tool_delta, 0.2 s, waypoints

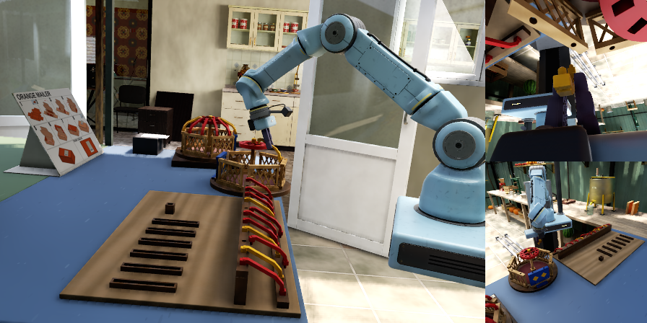R 101 226 1323, 36 93 -13, 33 0 94, 9. Base. Camera 393, 2 21 98, 100 -7 0

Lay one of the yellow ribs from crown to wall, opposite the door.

R503545489504500509492 B500500500
